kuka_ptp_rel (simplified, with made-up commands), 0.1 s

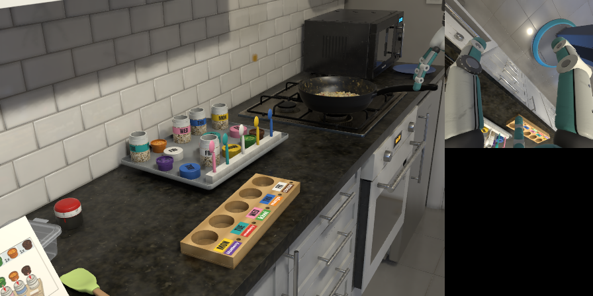R joints 48 10 116 0 54 -138, 359 -335 257, 0 0 -100, 0 100 0, 158, tips 0 -90 147, 85 -28 147, 53 73 147, -53 73 147, -85 -28 147. Torso joints 820. Base. Camera 42 1024 616, 58 -72 -38, -79 -61 -4

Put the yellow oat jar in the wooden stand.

PTP_REL {A1 0.04, A2 0.00, A3 -0.06, A4 0.00, A5 0.11, A6 -0.05}
